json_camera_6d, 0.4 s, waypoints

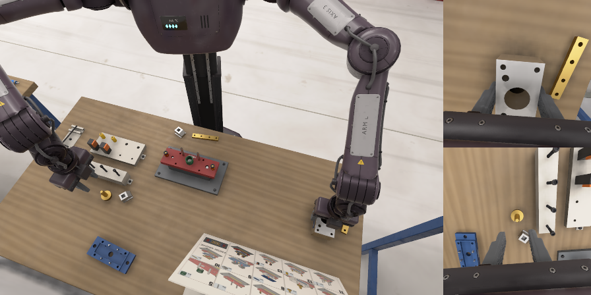R -403 105 782, 2 49 87, 30 -83 47, 36. L 326 230 815, 3 49 87, 95 25 -17, 58. Base. Camera 857, -3 -49 -87
{"right": {"position": [-0.403, 0.105, 0.782], "rotation": [-0.952, -0.254, 0.170, 0.304, -0.831, 0.465], "gripper": 0.036}, "left": {"position": [0.326, 0.230, 0.815], "rotation": [0.306, -0.833, 0.461, 0.952, 0.255, -0.173], "gripper": 0.058}, "base": [0.000, 0.000, 0.000]}

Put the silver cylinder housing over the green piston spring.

{"right": {"position": [-0.403, 0.105, 0.782], "rotation": [-0.952, -0.253, 0.171, 0.304, -0.831, 0.465], "gripper": 0.036}, "left": {"position": [0.326, 0.228, 0.810], "rotation": [0.311, -0.833, 0.459, 0.950, 0.259, -0.174], "gripper": 0.048}, "base": [0.000, 0.000, 0.000]}
